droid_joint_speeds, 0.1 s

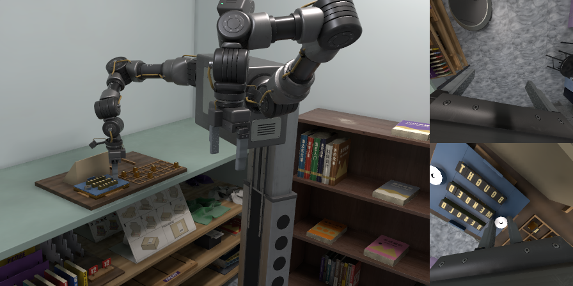R joints 86 55 -119 117 -61 -16 -19, 395 -371 55, 0 0 -100, -24 -97 0, 25. L joints -9 130 13 113 -74 36 126, 383 505 420, 0 0 -100, 0 100 0, 110. Torso joints 839. Base. Camera 889 1362 762, -46 -84 -30, -88 47 4

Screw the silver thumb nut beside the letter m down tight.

[0.02, 0.03, -0.04, -0.02, 0.09, 0.06, -2.10, 0.64, -0.01, 0.00, 0.00, -0.01, 0.00, 0.00, 0.00, 0.00, 0.000, 0.000, 0.000, 0.00]
